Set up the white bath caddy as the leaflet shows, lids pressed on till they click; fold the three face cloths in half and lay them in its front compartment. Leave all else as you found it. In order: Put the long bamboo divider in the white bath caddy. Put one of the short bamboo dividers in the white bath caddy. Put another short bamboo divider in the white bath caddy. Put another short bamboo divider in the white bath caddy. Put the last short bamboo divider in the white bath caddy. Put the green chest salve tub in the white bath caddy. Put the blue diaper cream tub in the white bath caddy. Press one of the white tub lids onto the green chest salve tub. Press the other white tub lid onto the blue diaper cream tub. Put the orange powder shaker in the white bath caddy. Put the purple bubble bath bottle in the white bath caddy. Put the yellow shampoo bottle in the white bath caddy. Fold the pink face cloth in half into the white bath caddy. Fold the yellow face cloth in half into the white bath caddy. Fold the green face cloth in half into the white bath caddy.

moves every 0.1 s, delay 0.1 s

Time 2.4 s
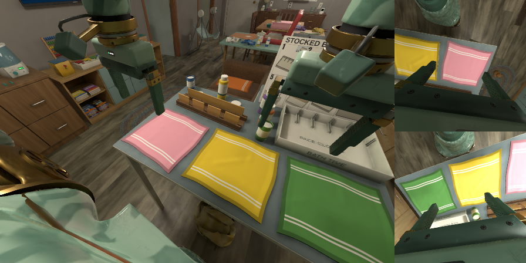C547 R545550292500600501416500555110e597504243 L466550318500600500416500555110e400486290 E533546

hold
R509499492
R524499482
R535499475
R537499473
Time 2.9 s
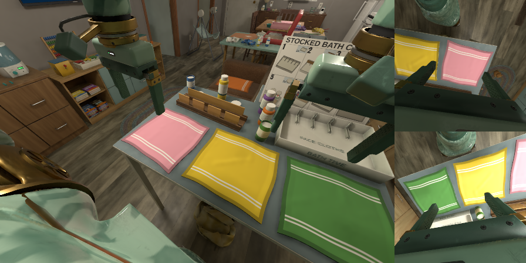C547 R554549285500600501416499555110e604505235 L466551318500600500416500554110e400486290 E533546

R536500473 L500499499
R536500474
R536499474
R536499473
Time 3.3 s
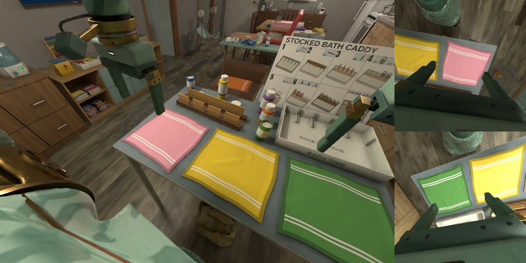C547 R568550275500600501416499555110e613506222 L466550318500600500416500554110e400486290 E533546

R536499473
R536499474
R536500474
R536499474
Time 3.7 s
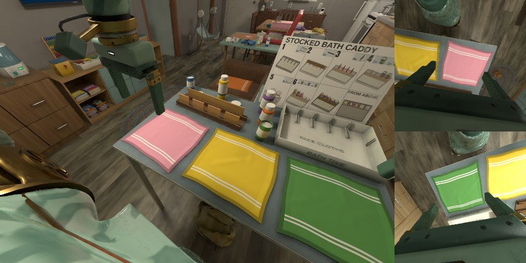C547 R586550262500600501416499555110e620510201 L466550318500600500416500554110e400486290 E533546

R536499473
R535499474
R527499481
R512500491
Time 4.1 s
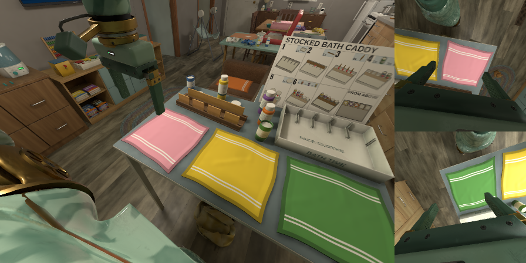C546 R600550252499600501416499555110e622514186 L466550318500600500416500554110e400486290 E533546

L499500500
hold
R500499500
E490496
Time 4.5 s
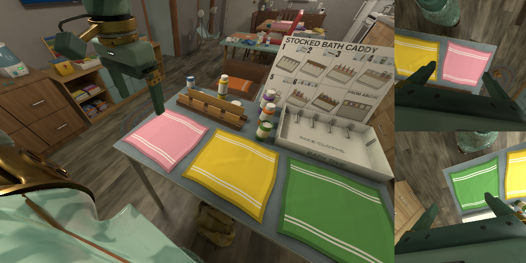C547 R601550251500600501416500555110e622514185 L466550318500600500416500554110e400486290 E533546

E465485
E432471
E406459
E396455
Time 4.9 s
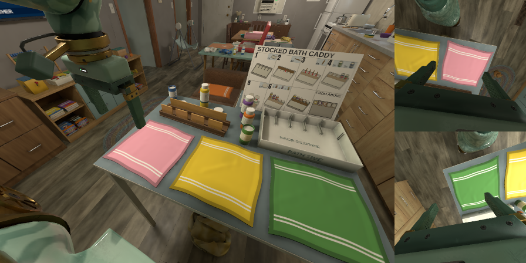C541 R592552273500600501406500534110e628516214 L446553307500600500406500534110e388489264 E520541

E406459
E435472
hold
hold
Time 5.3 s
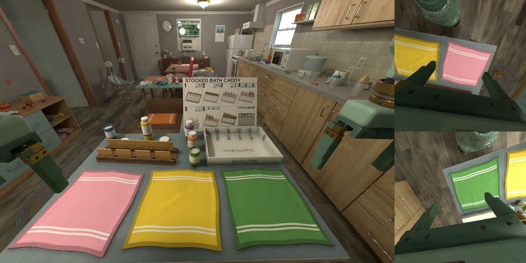C533 R573555299500600500400500503110e626519254 L424556285500600500400500502110e382492226 E502533

hold
hold
hold
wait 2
B501500496
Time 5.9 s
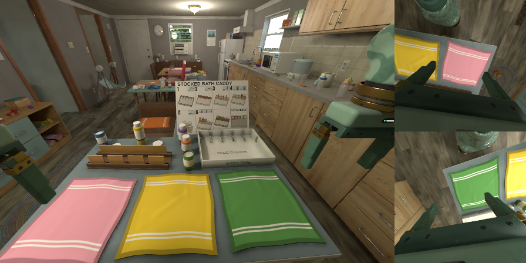C532 R571555301500600500400500500110e625519257 L422556283500600500400500500110e382492223 E500532

B502499487
B504497476
B506496465
B507495455
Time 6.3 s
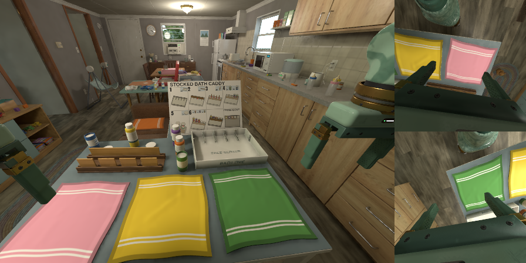C532 R571555301500600500400500500110e625519257 L422556283500600500400500500110e382492223 E500532

B509494445
B510494437
B511493431
B512492426
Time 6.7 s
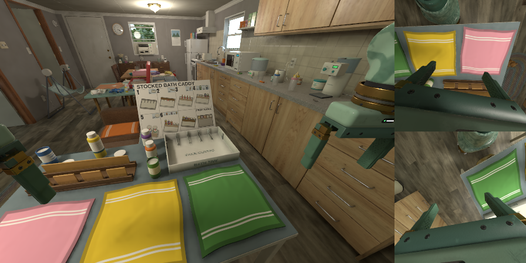C532 R571555301500600500400500500110e626519257 L422556283500600500400500500110e382492223 E500532

B512492425
B513492424
B513491422
B512492427
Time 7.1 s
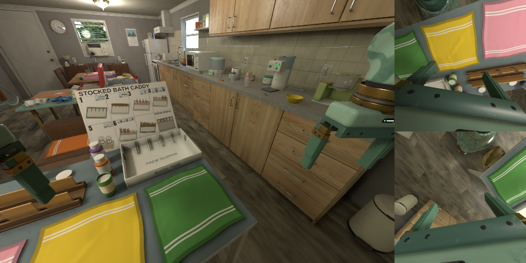C532 R571555301500600500400500500110e623519260 L422556283500600500400500500110e381492219 E500532

B511493431
B510493438
B509494445
B507495454
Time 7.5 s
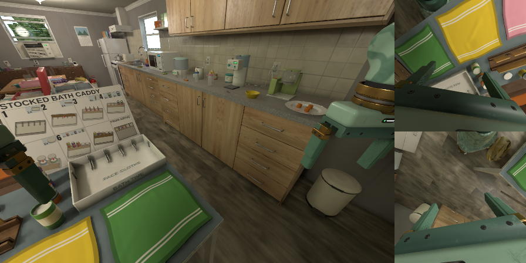C532 R571555301499600500400499500110e625519257 L422556283500600500400500500110e382492223 E500532

B506496463
B504498475
B502499487
hold
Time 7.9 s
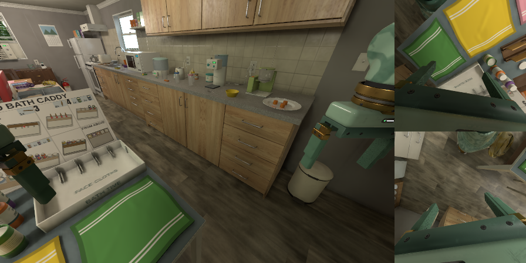C532 R571555301499600500400499500110e625519258 L422556283500600500400500500110e382492222 E500532

hold
hold
E502500
E516502
E543504
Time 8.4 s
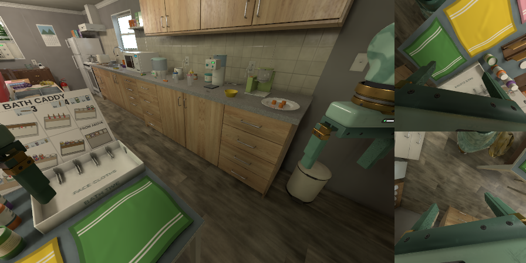C532 R572555301500600500400500500110e625519257 L422556283500600500400500500110e382492223 E500532

E577507
E608510
E630513
E640514
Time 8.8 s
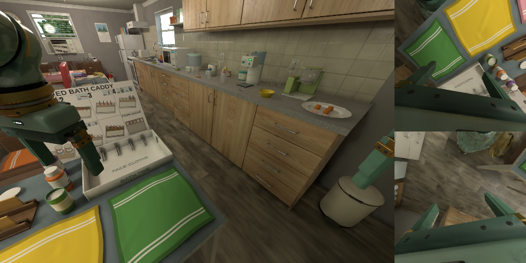C534 R589555278500600501404500527110e629519222 L441556302500600500404500527110e386491256 E516533

E638514
E623512
E595509
E560505
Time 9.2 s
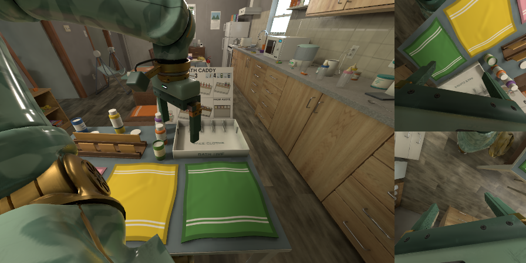C537 R602553214500600501440500580110e600517144 L499554323500600500440500580110e427490319 E553537

hold
hold
hold
hold
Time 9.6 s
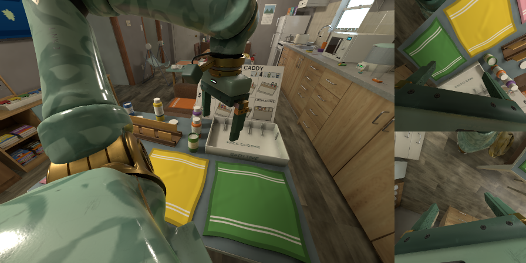C538 R599553198500600500453500588110e586517130 L513554322500600500453500588110e442490329 E562538

hold
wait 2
L500498502
L499495510501502498500
L497491523503504497500e489505499
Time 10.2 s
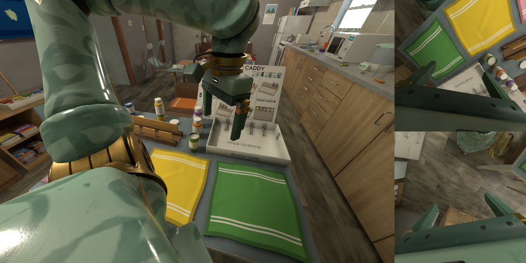C538 R599553198500600501453500588110e586517130 L513553324501600500454500589110e441491330 E562538

L494485537505506495500e484505496
L489481548507508495500e479509496
L481479559508509495500e475514497
L470479567509510496500e473518497
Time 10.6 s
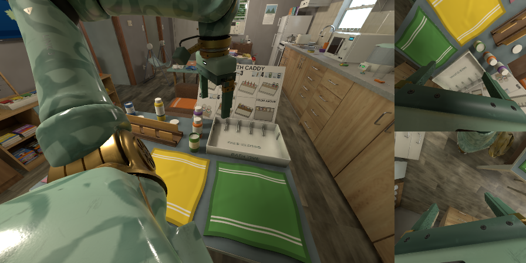C538 R599553198500600501453500588110e586517130 L509546344509599508464496593110e432495328 E562538

L456482574510511498500e471523497
L443489573510512501500e472527498
L433498570508513504500e474529499
L426509564506514507500
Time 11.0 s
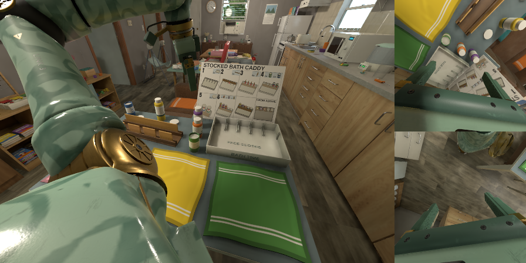C538 R599553198500600501453499588110e586517130 L489541372513598517480486597110e422504328 E562538

L423520554503514509500
L423528545500515510500
L428534534498516511500e490532505
L437537523496516511500e493531506
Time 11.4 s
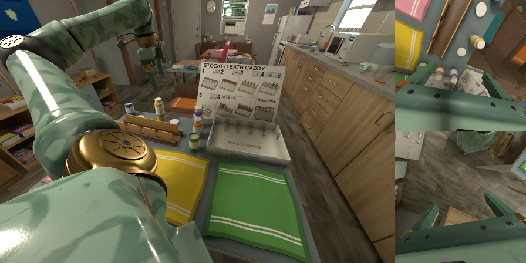C538 R599553198500600501453499588110e586517130 L456551394506599516504484599110e414518328 E562538

L445536516494515511500e497526507
L455531510493513509500e499520505
L466525505494511507500e500516504
L476518502496508506500e500511503
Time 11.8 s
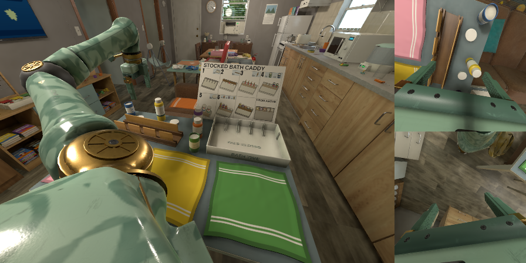C538 R599553198500600501453500588110e586517130 L433567400495600505529496596110e412531331 E562538

L486510501497505504500e501507502
L495503500
hold
hold
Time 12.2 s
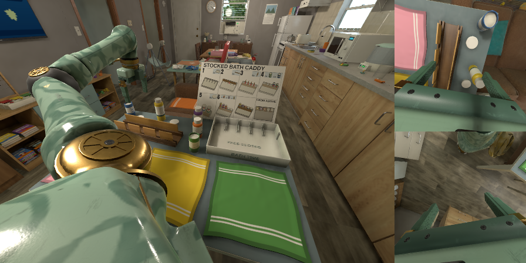C538 R599553198500600501453500588110e586517130 L429569400492600503533500594110e412533332 E562538

L499500500
L499501500500500500488
L499504497
L499508493500500500466
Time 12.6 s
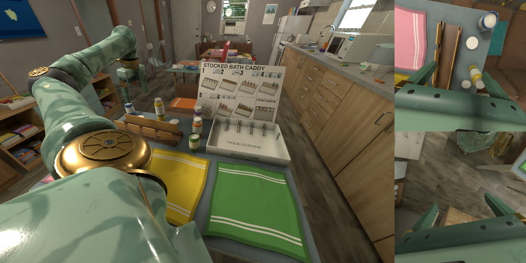C538 R599553198500600500453500588110e586517130 L429570400492600503533500594098e411533331 E562538

L498514490
L498519488501499500477
L498522490
L499522493500500500487
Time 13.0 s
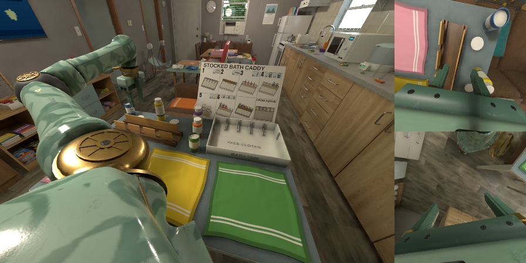C538 R599553198500600501453500588110e586517130 L428578396491600504532499595051e407535327 E562538

L500523496
L499523498500500500494e497511498
L499519500e498511498
L500514500
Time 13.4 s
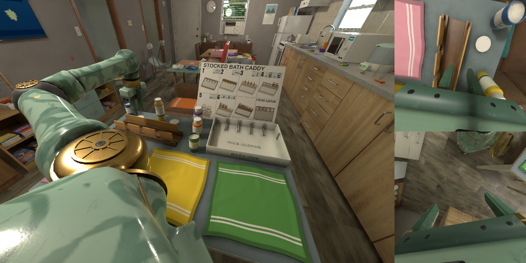C538 R599553198500600501453500588110e586517130 L428588395491600504533499595032e406540325 E562538

L501507500
hold
hold
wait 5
L500506500500500499496
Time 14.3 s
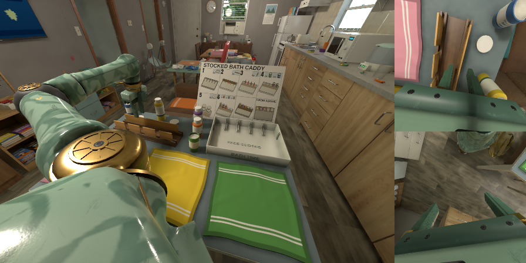C538 R599553198500600500453500588110e586517130 L428590395491600504533499595032e406540325 E562538

L500513500500500499492
L500516500
L500515499500500500496
L500514499
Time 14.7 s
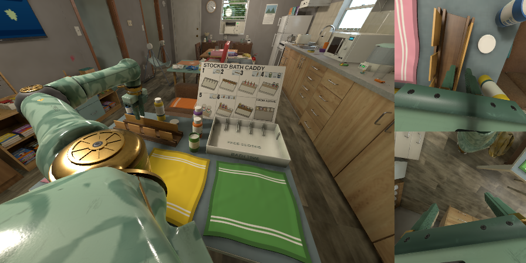C538 R599553198500600500453500588110e586517130 L428595395492600503533499595020e406542325 E562538

L500514500
L500509500
hold
hold
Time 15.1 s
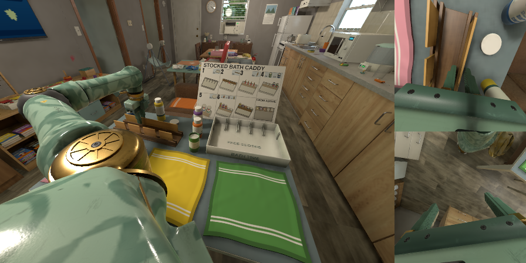C538 R599553198500600500453500588110e586517130 L428600395492600503533499595020e406543325 E562538

hold
L499499500500500500480
hold
hold
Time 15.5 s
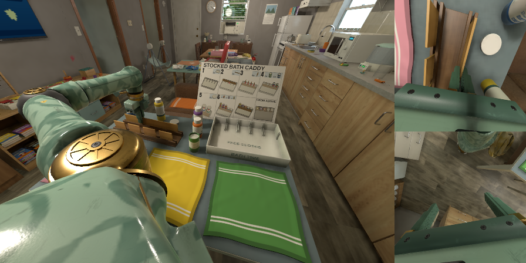C538 R599553198500600500453500588110e586517130 L428600395492600503533499595003e406543325 E562538

hold
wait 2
L500492500
L500483499e500498500
L501474499e500495500
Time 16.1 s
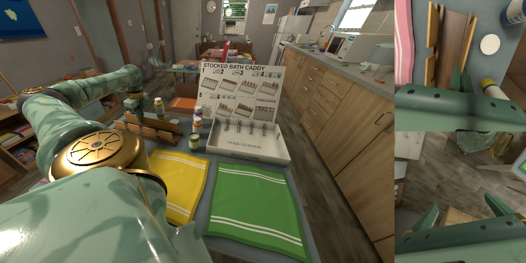C538 R599553198500600500453500588110e586517130 L428596395492600504533499594003e405542325 E562538

L502468499e502490503
L505464499499499499500e503486503
L510464498499499498500e505486505
L514468497498499498500
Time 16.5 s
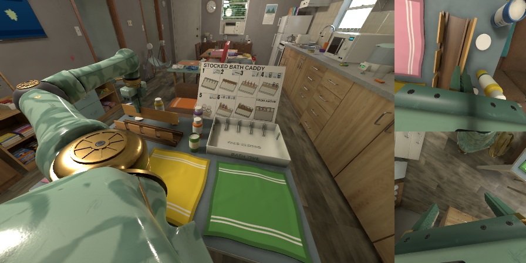C538 R599553198500600500453500588110e586517130 L431581394494600503532499595003e407537326 E562538

L517475497
L522481497499499498500
L527486497
L532489496499500498500
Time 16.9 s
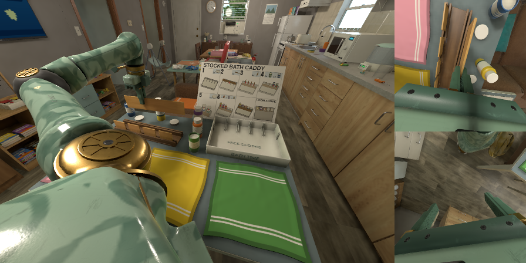C538 R599553198500600500453500588110e586517130 L441572393496600502530500595003e410532329 E562538

L536490496499500498500e511497512
L538492496499499498500e512500513
L538494496499499498500
L537497496500500498500
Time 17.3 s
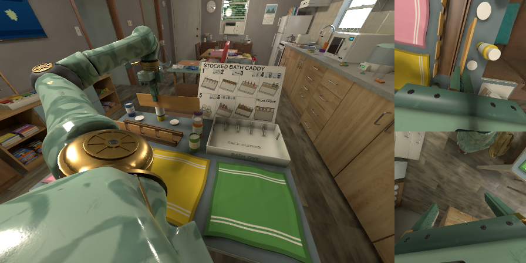C538 R599553198500600500453500588110e586517130 L457570392498600500530500596003e416531335 E562538

L536498496500500498500
L534498496500499499500
L534499496
L534500496
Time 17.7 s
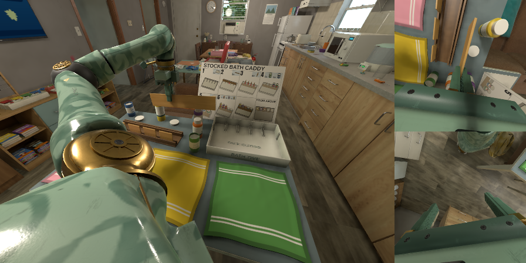C538 R599553198500600500453500588110e586517130 L473569390499600500529500596003e422532341 E562538

L535500496500499499500
L535499496
L534499496500499500500
L535499497
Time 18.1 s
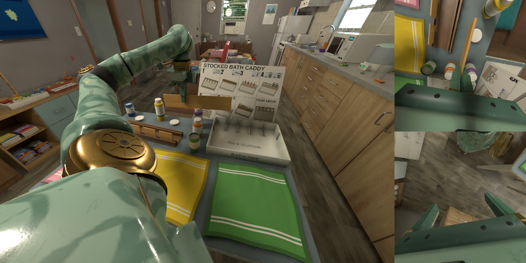C538 R599553198500600500453500588110e586517130 L488569388499600500527500596003e433537348 E562538

L534499497
L534500497500499500500e533518514
L535500496e530509510
L535498496e529503508
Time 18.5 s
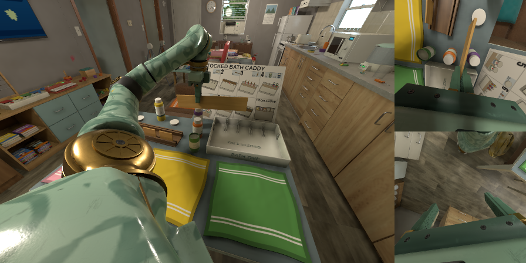C538 R599553198500600500453500588110e586517130 L504569387499600500526500596003e447544354 E562538

L534499496500499500500e530500507
L536500496e532499506
L538500495501499501500e531494504
L540501495501499502500e533493502
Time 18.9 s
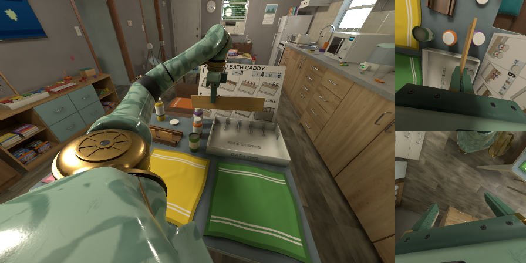C538 R599553198500600500453500588110e586517130 L520569385497600500525501597003e461543357 E562538

L540502495e534493501
L538505495501500501500e532495499
L534506496501500502500e532493498
L527508497501500502500e525495497
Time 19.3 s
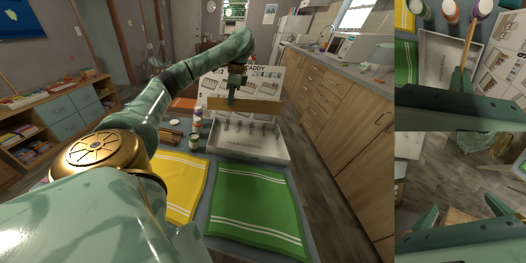C538 R599553198500600500453500588110e586517130 L535571384495600501524500597003e473541357 E562538

L519510499501499501500
L510514500501500501500
L505516500500500501500
L501511500
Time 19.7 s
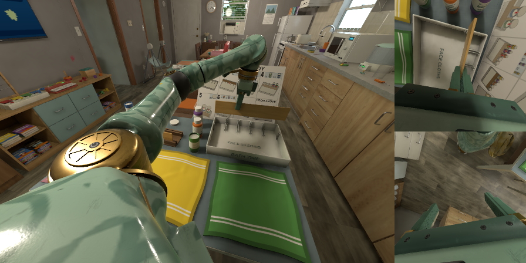C538 R599553198500600500453500588110e586517130 L543577383491600502524500597003e483541356 E562538

L500504500500500500500
L499499500
hold
hold
hold
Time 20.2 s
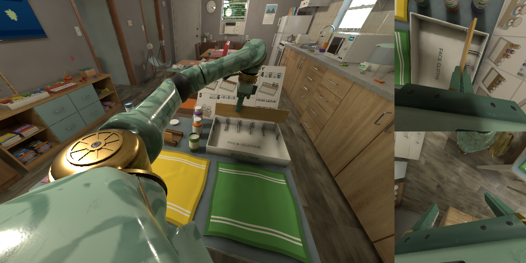C538 R599553198500600500453500588110e586517130 L543578383491600502524500597003e482542356 E562538

L499503499
L499507499
L499512499
L499516499
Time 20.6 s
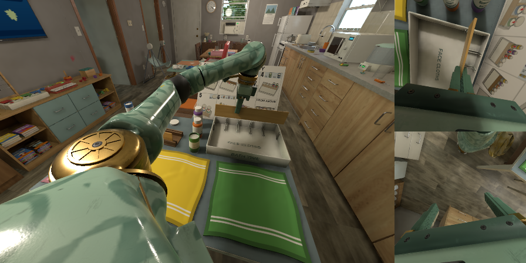C538 R599553198500600501453500588110e586517130 L543581383491600502524500597003e482543356 E562538

L499517499501501500500
L500516499
L500513499
L500509499
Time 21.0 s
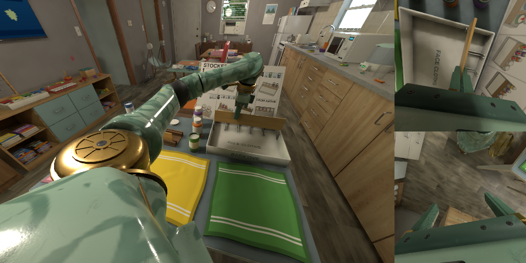C538 R599553198500600500453500588110e586517130 L542589383491600503525500597003e481548356 E562538

L499504500
hold
hold
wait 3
L500501499
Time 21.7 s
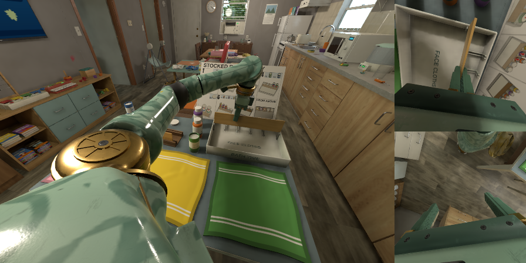C538 R599553198500600500453500588110e586517130 L542590383491600503525499597003e480548356 E562538

L501502499
hold
L500501500
L499501500
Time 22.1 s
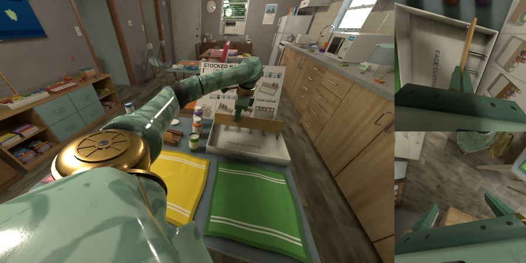C538 R599553198500600500453500588110e586517130 L543591383491600503525499597003e481549356 E562538

L499501500
L500501500
L500501499
L500501499
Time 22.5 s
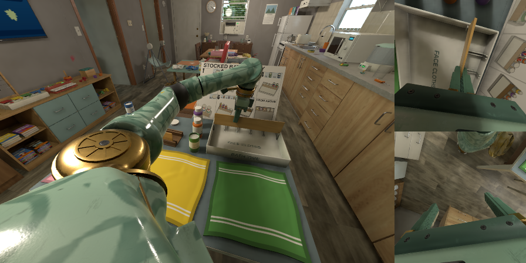C538 R599553198500600500453500588110e586517130 L543592383491600503524499597003e480549356 E562538

L499501500
L500501500
L500501500
L500503499
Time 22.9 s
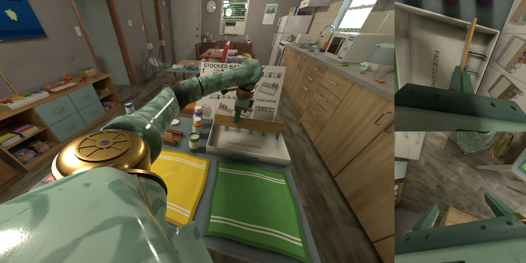C538 R599553198500600500453500588110e586517130 L543593383491600503525499597003e481549356 E562538

L499504499
L499505500
L500505500
L500505500
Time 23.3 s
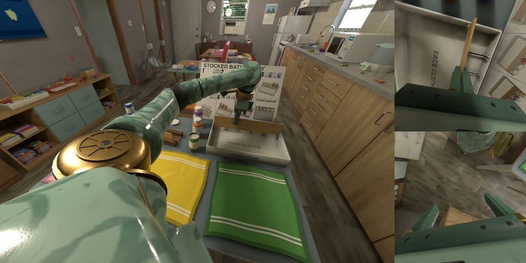C538 R599553198500600500453500588110e586517130 L543595383491600503525500597003e480551356 E562538

L499505500
L499505499
L500505499
L500504500
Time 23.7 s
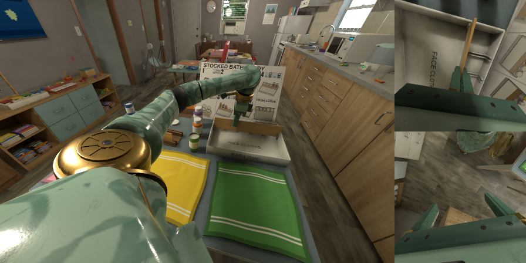C538 R599553198500600500453500588110e586517130 L543598383491600503524499597003e480552356 E562538

L500504500
L499505500
L499505499
L500503499
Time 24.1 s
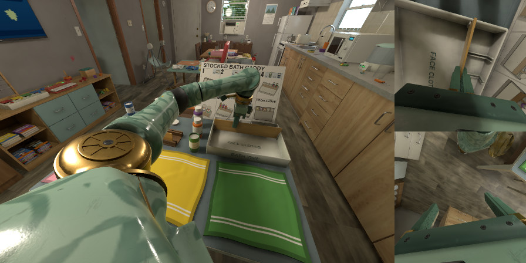C538 R599553198500600500453500588110e586517130 L543600383491600503524499597003e480553356 E562538

L500502500
hold
L499501500
hold
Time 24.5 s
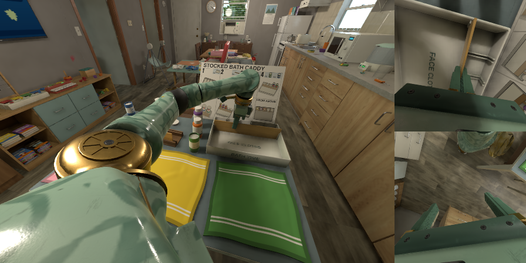C538 R599553198500600500453500588110e586517130 L543601383491600503525499597003e480553356 E562538

L500501499
L500501499
hold
L500499500
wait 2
